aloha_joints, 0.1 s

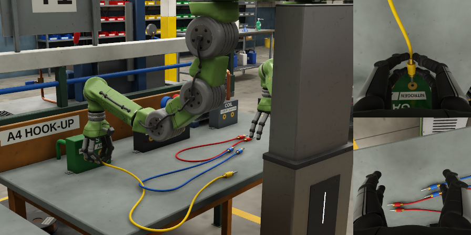R joints 29 -39 59 98 109 160 -10, 319 -330 93, 0 0 -100, 0 100 0, 126, tips 18 -74 147, 18 74 147, -18 74 147, -18 -74 147. L joints 16 10 30 70 126 141 25, 530 322 61, 1 0 -100, -9 100 0, 3, tips 19 7 145, 18 -12 145, -18 -14 145, -18 13 145. Torso joints 729. Base. Camera -849 1053 609, 76 -60 -25, -62 -79 0
[0.271, 0.168, 0.532, 1.219, 2.191, 2.457, 0.437, 0.02, 0.019, 0.007, 0.145, 0.018, -0.012, 0.145, -0.018, -0.014, 0.145, -0.018, 0.013, 0.145, 0.510, -0.683, 1.023, 1.704, 1.905, 2.799, -0.176, 1.00, 0.018, -0.074, 0.147, 0.018, 0.074, 0.147, -0.018, 0.074, 0.147, -0.018, -0.074, 0.147, 0.729, 0.000, 0.000, 0.000]

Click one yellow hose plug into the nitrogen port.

[0.266, 0.220, 0.494, 1.188, 2.220, 2.416, 0.472, 0.00, 0.019, -0.028, 0.118, 0.018, 0.037, 0.104, -0.018, 0.036, 0.105, -0.018, -0.036, 0.105, 0.511, -0.685, 1.024, 1.705, 1.905, 2.799, -0.177, 1.00, 0.018, -0.074, 0.147, 0.018, 0.074, 0.147, -0.018, 0.074, 0.147, -0.018, -0.074, 0.147, 0.729, 0.000, 0.000, 0.000]
